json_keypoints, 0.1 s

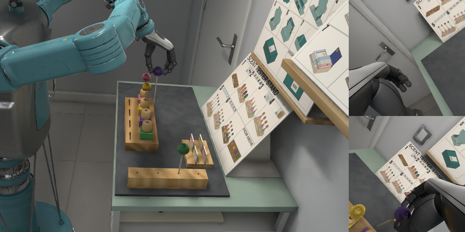R 507 -35 255, 0 -1 -100, 99 12 0, 28, tips 15 25 125, 21 69 125, 4 68 126. L 423 372 213, -1 0 -100, -99 -17 1, 50, tips 15 -14 124, 24 -79 125, 6 -79 125. Base. Camera 376 -1062 715, 17 84 -52, 98 -12 13
{"right": {"points": [506.8, -34.7, 375.0, 483.1, -38.1, 255.0, 531.0, -32.5, 255.1], "thumb": [15.0, 25.2, 124.8], "index": [20.7, 69.1, 125.5], "middle": [4.0, 67.6, 125.5]}, "left": {"points": [424.1, 371.6, 332.7, 388.9, 365.8, 212.9, 457.8, 377.8, 212.4], "thumb": [15.5, -14.3, 124.4], "index": [23.8, -79.4, 125.3], "middle": [5.9, -79.0, 125.5]}, "base": [0.0, 0.0, 0.000]}

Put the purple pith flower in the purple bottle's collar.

{"right": {"points": [500.9, -35.0, 373.0, 484.6, -37.5, 253.0, 517.9, -33.6, 253.1], "thumb": [15.3, 28.5, 124.1], "index": [21.1, 68.0, 125.1], "middle": [4.1, 66.2, 125.2]}, "left": {"points": [424.1, 371.9, 332.6, 389.0, 366.1, 212.8, 457.7, 378.0, 212.4], "thumb": [15.6, -14.1, 124.3], "index": [23.9, -79.6, 125.3], "middle": [5.8, -78.5, 125.4]}}
